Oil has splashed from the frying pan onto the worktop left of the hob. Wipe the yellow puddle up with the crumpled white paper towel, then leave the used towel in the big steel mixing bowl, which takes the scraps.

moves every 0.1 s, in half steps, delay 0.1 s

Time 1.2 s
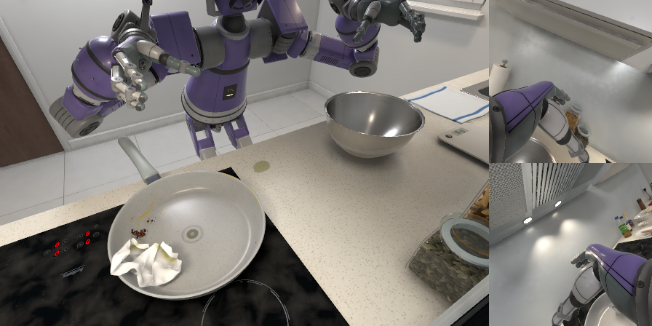C539 R472539352581525448449488415096t515488623i521606624m504606625r487607622e391583405 L579539408473540412411525539096t515512623i521394624m504394625r487393622e608583494

hold
R500500498500500502500t500506501i500494501m500494500r500494500
R499500496501500506500t500511501i500489501m500488500r500488500
R499500492502498514500t500511501i500488501m500488500r500488500
R500502486503496523500t500512500i500488500m500488500r500488500
R501502480504496531500t500512500i500489500m500488500r500488500
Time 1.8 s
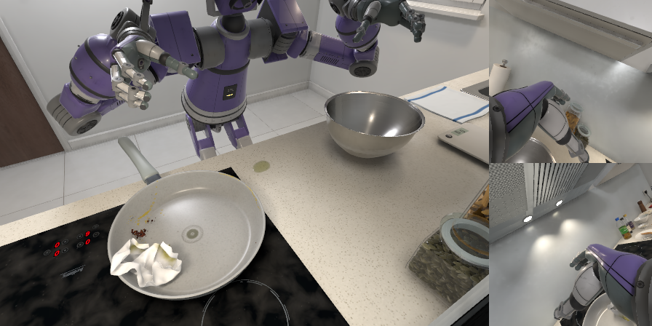C539 R472540351580531449451485414079t515499624i521593626m504594625r488594622e390578405 L579539408473540412411525539096t515512623i521394624m504394625r487393622e608583494

R499502478505496537500t500512500i500489500m500488500r500488500
R497502477505496539500t500504500i500499500m500499500r500494500e508460483
R499502476505496539500t501514499i500493499m500497499r500496500
R502506474505496539500t500503500i500497500m500496500
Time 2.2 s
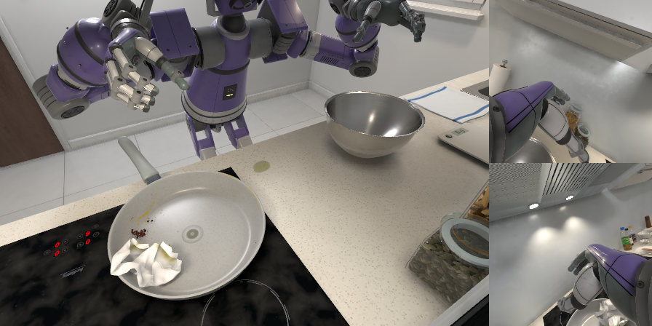C539 R471541346570553452458476412058t515511624i521583626m504584625r488582622e391569402 L579539409473540412411525539096t515512623i521394624m504394625r487393622e608583494

R501508476505496539500t500507500i500495500m500495500
R497512475505494539500t501517497i500489499m500492499r500499500
R495518475503494539500t500498500i500501500m500499500
R493528475503492539500i500504500
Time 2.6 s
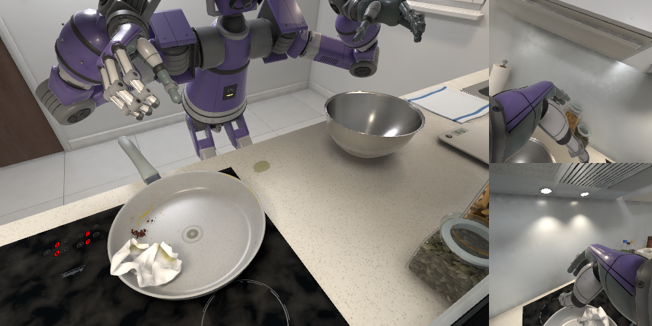C539 R470544341554572457470469410034t516526623i521573625m504577625r488580622e397568396 L579539408473540412411525539096t515512623i521394624m504394625r487393622e608583494

R492538473501490538500
R487550474499490536500
R483564474499488538500
R479574473497486538500t500499500
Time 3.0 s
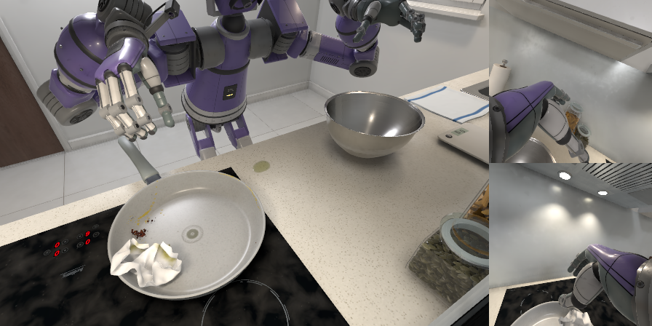C539 R468553336535585460485463408049t515515624i521580625m504579625r488580622e396568396 L579539408473540412411525539096t515512623i521394624m504394625r487393622e608583494

R478584471495484536500
R476592472495482534500
R473594474497482534500
R475594474497482534500
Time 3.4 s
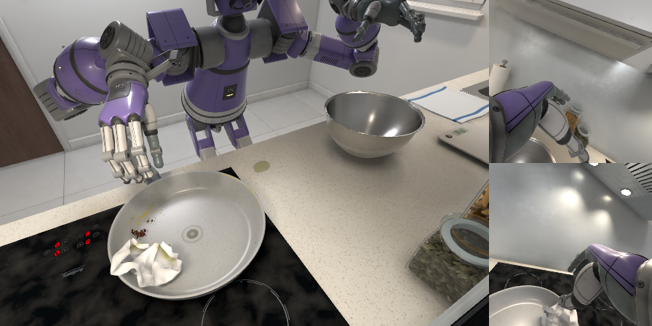C539 R462571330517590461507459409050t515515624i521580625m504579625r488580622e389568403 L579539408473540412411525539096t515512623i521394624m504394625r487393622e608583494

R477584477496484530500
R482566483497488522500
R487542490498492514500
R495522495499496508500
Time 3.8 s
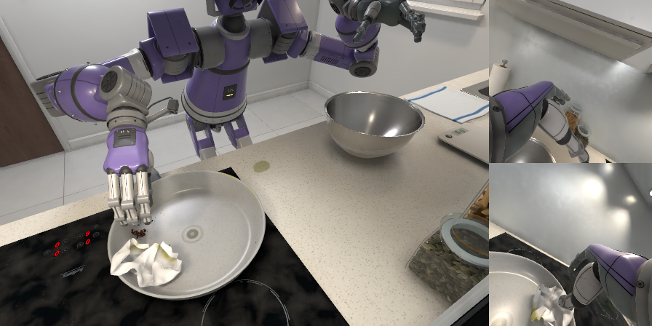C539 R457587326503592460524460411050t515515624i521580625m504579625r488580622e387568406 L579539408473540412411525539096t515512623i521394624m504394625r487393622e608583494

R498508498
hold
hold
R500500500
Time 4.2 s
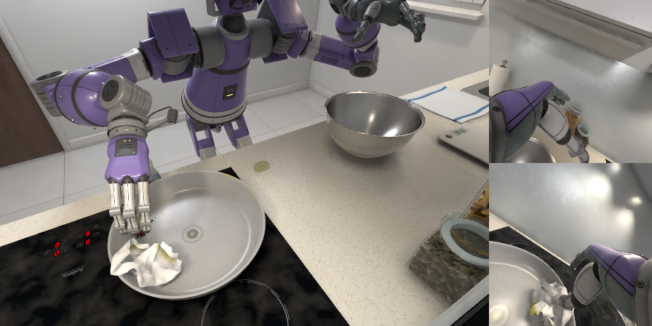C539 R457589325501592460526461412050t515515624i521580625m504579625r488580622e387568406 L579539408473540412411525539096t515512623i521394624m504394625r487393622e608583494

hold
R500506498
R501516496
R501536492
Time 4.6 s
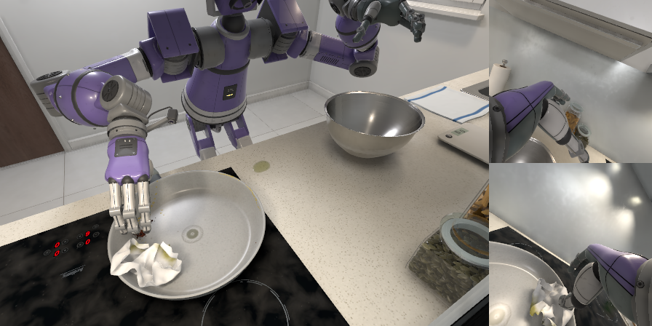C539 R457590325502591460526461412050t515515624i521580625m504579625r488580622e387568406 L579539408473540412411525539096t515512623i521394624m504394625r487393622e608583494

R502556486
R504570484
R504574482498500498500
R502568484
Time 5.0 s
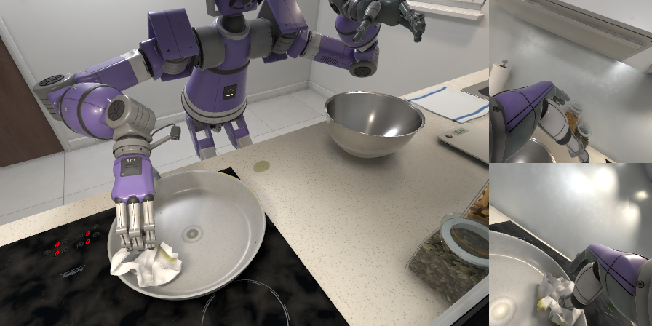C539 R457602322502592460526461412050t515515624i521580625m504579625r488580622e388573406 L579539408473540412411525539096t515512623i521394624m504394625r487393622e608583494

R502554488
R501538492
R501526494t500501500r500499500
R501516496t500506500i500494500m500494500r500494500
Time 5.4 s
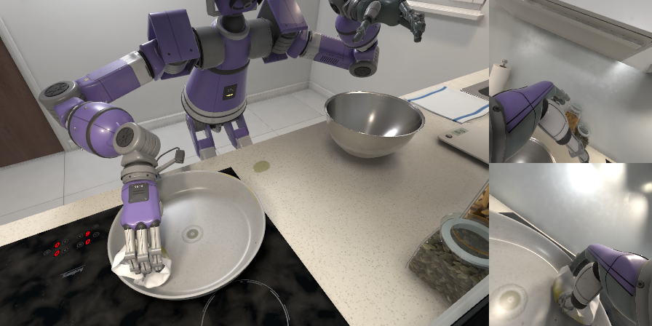C539 R458612320502591459526460412050t515515624i521580625m504579625r488580622e389576405 L579539408473540412411525539096t515512623i521394624m504394625r487393622e608583494

R500508498t500512500i500488500m500488500r500488500
R500504500t500511500i500488500m500488500r500488500
R500504500t500510500i500488500m500488500r500488500
Rt500510500i500488500m500489500r500488500
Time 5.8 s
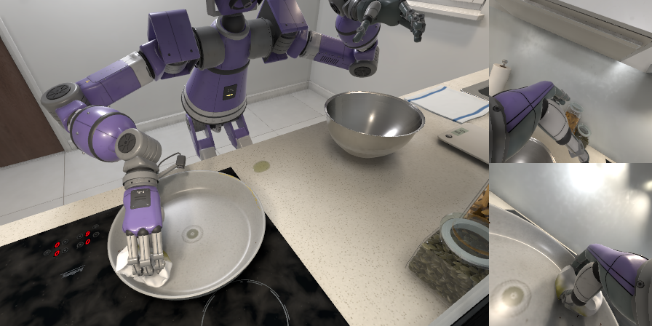C539 R458614319502591459526460412027t515526624i521568625m504567625r488568622e389577405 L579539408473540412411525539096t515512623i521394624m504394625r487393622e608583494

R500504500t500510500i500495500m500495500r500494500
Rt500503500i500494500m500495500r500495500
R500504500t500504500
R500504500t501510496i500492497m500496498r500493500
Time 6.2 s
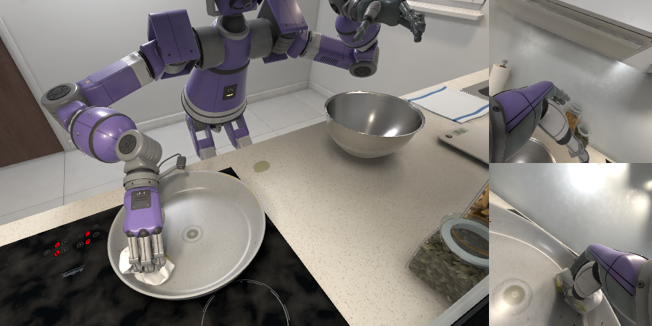C539 R458614319502591459526460412010t515534625i521559626m504558626r488559622e389577405 L579539408473540412411525539096t515512623i521394624m504394625r487393622e608583494

R500504500t502522492i499487495m500493497r500494500
R500504500t502520492i499488495m500493497r500495499
R500504500t501513495i499492497m500496499
R500504500t501509496i500492497
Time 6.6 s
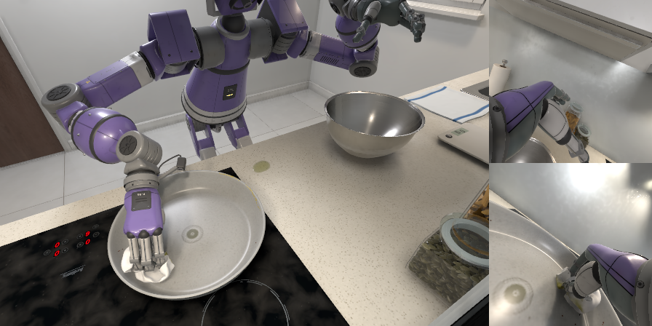C539 R458615319502591459526460412000t515543622i521554624m504551623r487552622e389577405 L579539408473540412411525539096t515512623i521394624m504394625r487393622e608583494

R500504500t501506498i500494498m500501501r500499500
Rt500503499i500496499m500502501
Rt500501500i499497499m500502501r500499500
Rt500503499i499495499m500501501r500499500
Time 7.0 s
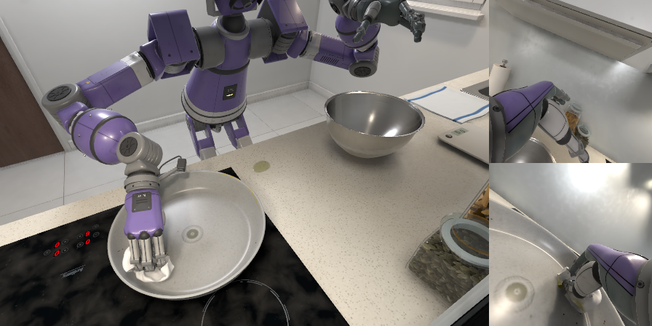C539 R458616319502591459526460412000t515542622i521555625m504552624r487551621e389578405 L579539408473540412411525539096t515512623i521394624m504394625r487393622e608583494

Rt502513495i499490497m500497499
Rt503523489i499484493m501494497
Rt504525488i499484493m501494497r500499500
Ri499483492
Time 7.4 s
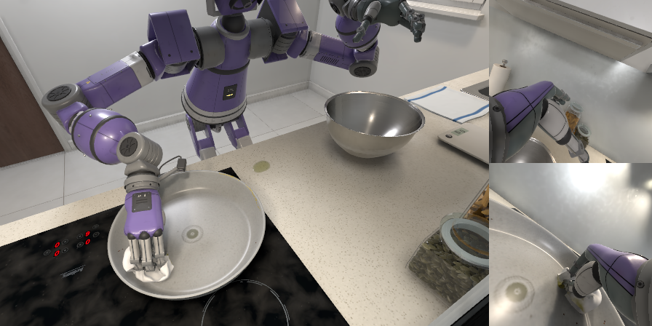C539 R458616319502591459526460412000t514544622i520554625m505550623r487550621e389578405 L579539408473540412411525539096t515512623i521394624m504394625r487393622e608583494

Rr500499500
Rm500496498r500499500
Rt505523488
hold
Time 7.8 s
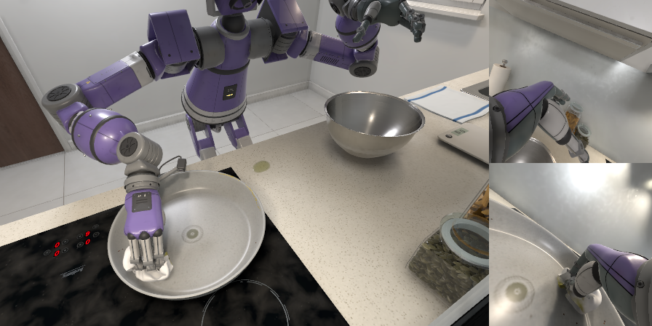C539 R458616319502591459526460412000t514544622i519554625m505549622r487549621e389578405 L579539408473540412411525539096t515512623i521394624m504394625r487393622e608583494

hold
R500496500 L500496500
R500484500e500488500 L500484502e495494489
R500464500e502476502 L500466502498500500500e492484485
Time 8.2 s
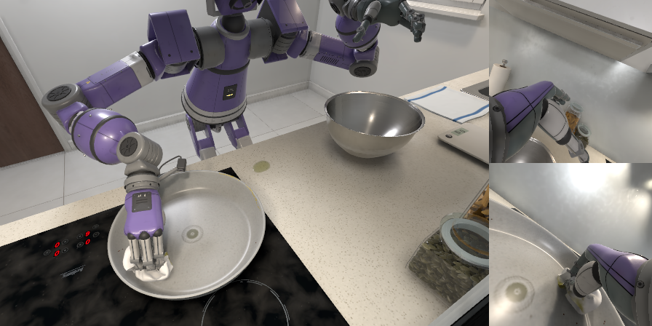C539 R458615319502591459526460412000t514544622i519554625m505549622r487549621e389577405 L579538408473540412411525539096t515512623i521394624m504394625r487393622e608582493

R500448498498500500500e501466504 L498450502e491470481
R500444500e501464504 L498446502e491462481
R500444500e501462504 L498444502e490458485
R500450500e503460505 L500450502e489462492
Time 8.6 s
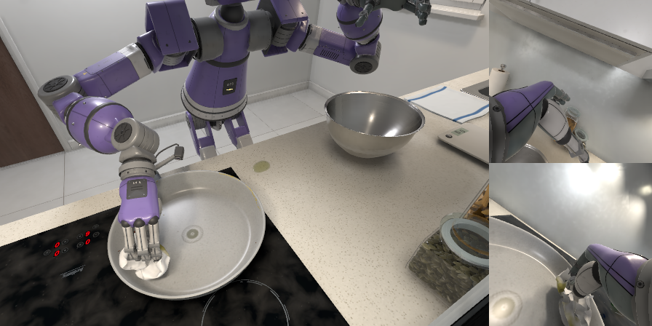C539 R458604319503591458526459413000t514544622i519554625m505549622r487549621e389569406 L579527409473539412412526539096t515512623i521394624m504394625r487393622e606575489

R500452500e503460505 L500452502500500498500e488462498
R500456500e503460505 L500456500e486464498
R500456500e503460506 L500456500e484466498
R500466500e505464507 L500464498e482472500
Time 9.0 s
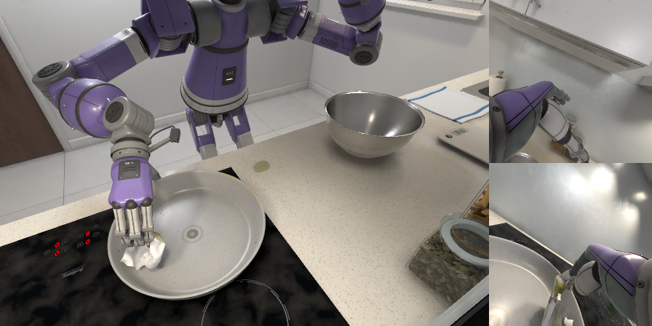C539 R458594319503591458526459412000t514544622i519554625m505549622r487549621e390561407 L579517409473539412412527539096t515512623i521394624m504394625r487393622e603567488

R500476500e507468507 L503474496e477482505
R500498502502500500500e507482507 L503496494502500502500e477498505
R500506502 L503504496e486506500
Le495506495
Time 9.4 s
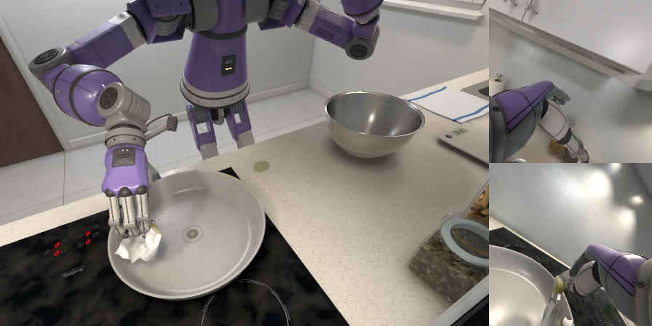C539 R458591319502591459526460412000t514544622i519554625m505549622r487549621e391557408 L579514409473540412412526539096t515512623i521394624m504394625r487393622e599566489

L500498500
hold
hold
hold
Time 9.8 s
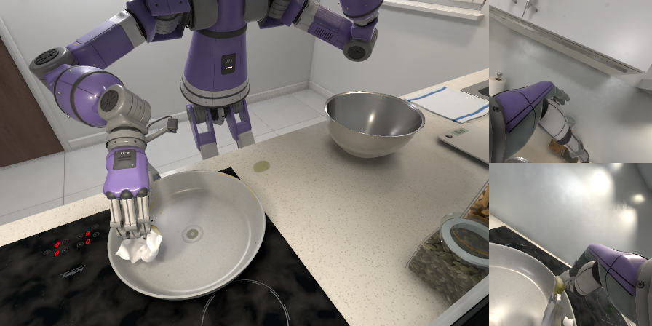C539 R458591319502591459526460412000t514544622i519554625m505549622r487549621e391557408 L579514408473540412412525539096t515512623i521394624m504394625r487393622e599566489

hold
hold
hold
hold
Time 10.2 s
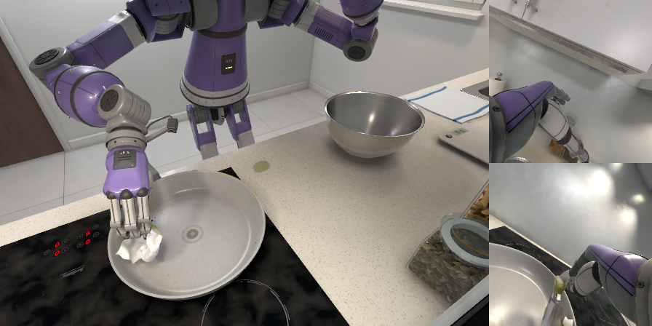C539 R458591319503591459526460412000t514544622i519554625m505549622r487549621e391557408 L579514408473540412412525539096t515512623i521394624m504394625r487393622e599566489

hold
hold
hold
hold
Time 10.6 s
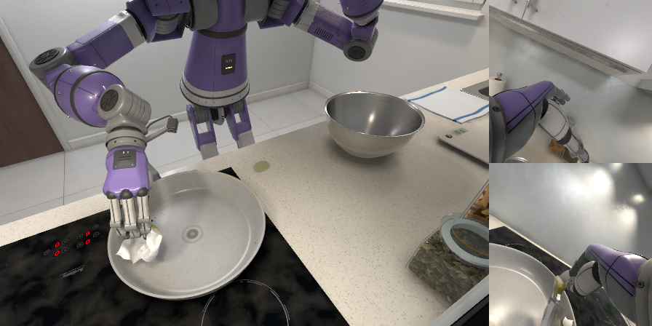C539 R458591319503591459526460412000t514544622i519554625m505549622r487549621e391557408 L579514408473540412412525539096t515512623i521394624m504394625r487393622e599566489

hold
hold
hold
hold
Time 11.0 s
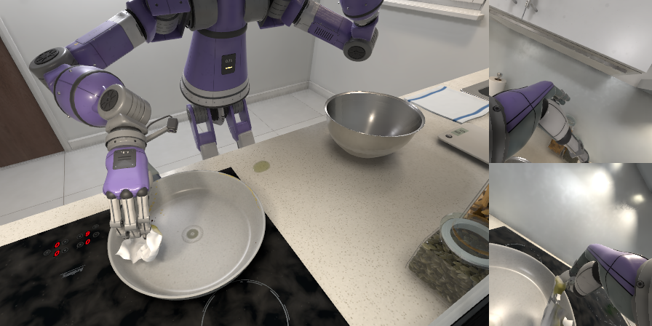C539 R458591319503591459526460412000t514544622i519554625m505549622r487549621e391557408 L579514408473540412412526539096t515512623i521394624m504394625r487393622e599566489

hold
hold
hold
hold
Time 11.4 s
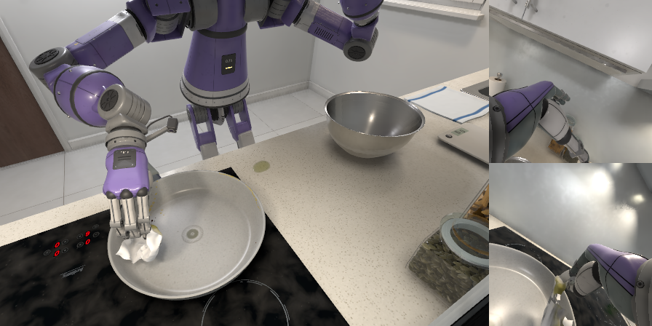C539 R458591319503591459526460412000t514544622i519554625m505549622r487549621e391557408 L579514408473540412412526539096t515512623i521394624m504394625r487393622e599566489

hold
hold
hold
hold
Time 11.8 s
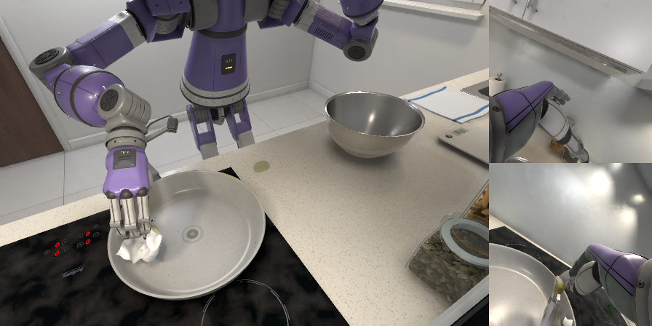C539 R458591319503591459526460412000t514544622i519554625m505549622r487549621e391557408 L579514408473540412412526539096t515512623i521394624m504394625r487393622e599566489

hold
hold
hold
hold
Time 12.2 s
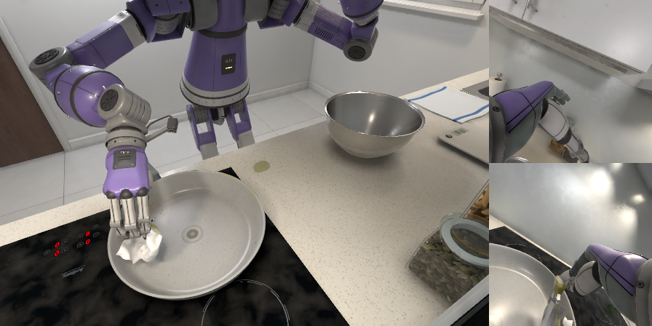C539 R458591319503591459526460412000t514544622i519554625m505549622r487549621e391557408 L579514408473540412412526539096t515512623i521394624m504394625r487393622e599566489

hold
R502500500
R507496507
R514492518500498500500
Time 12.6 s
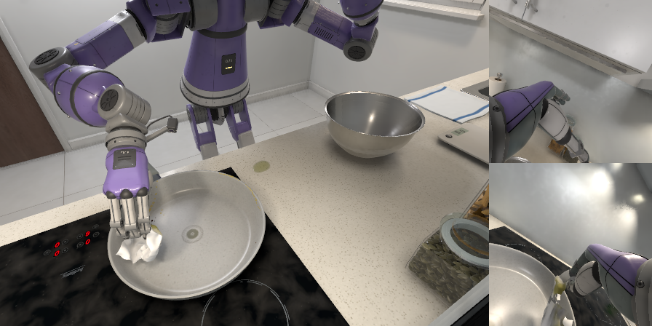C539 R458591319503591459526460412000t514544622i519554625m505549622r487549621e391557408 L579514408473540412412526539096t515512623i521394624m504394625r487393622e599566489

R525486536502496500500
R537480556502492500500
R547478569502486498500
R556480580505480497500
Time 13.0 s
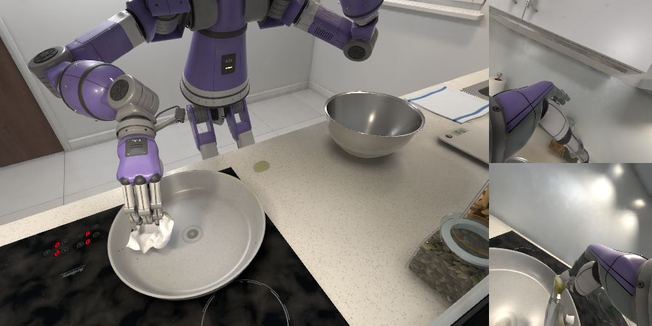C539 R464587328504591460529460413000t514544622i519554625m505549623r487549621e390555409 L579514408473539412412526539096t515512623i521394624m504394625r487393622e599566489

R559486585506474497500
R559490585506468497500m500496498
R561496587507464495500
R559498587507462495500
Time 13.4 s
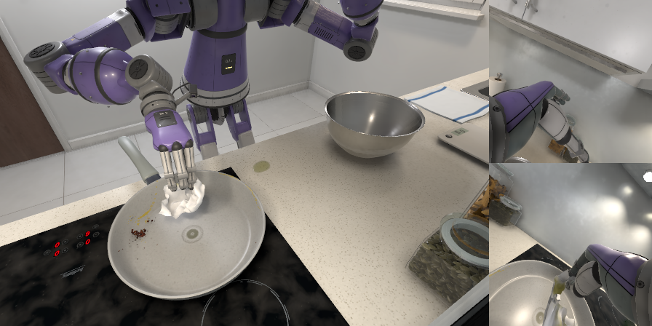C539 R477585346514593465545463419000t514545622i519554625m504549623r487549621e388553411 L579514408473539412412526539096t515512623i521394624m504394625r487393622e599566489

R559498585507462495500
R561496585507462495500
R561496585507462495500
R561498587509460495500
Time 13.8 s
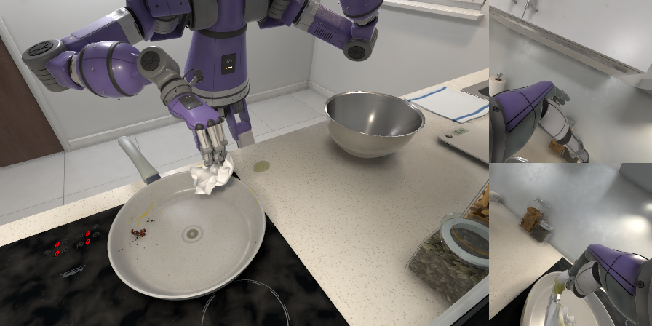C539 R490584365525593474564464432000t513545622i519554625m504549623r487549621e388554410 L579514408473540412412526539096t515512623i521394624m504394625r487393622e599566489

R559498583509462495500
R561500583507462495500
R560506581507464495500
R556516576507464495500
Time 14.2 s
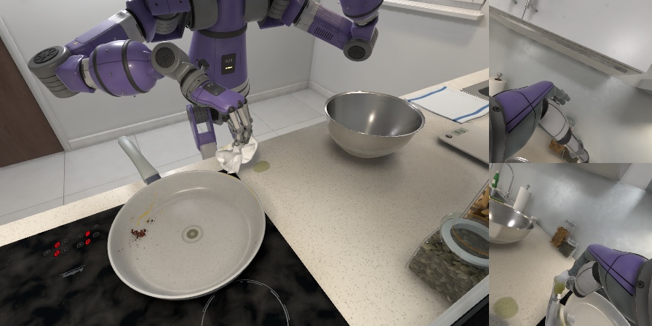C539 R503584383533593487579465451000t513545622i519554625m504549623r487549621e393558407 L579514408473540412412526539096t515512623i521394624m504394625r487393622e599566489

R547536567507468495500
R539556554505472497500
R532578545505476497500
R526584534505480497500
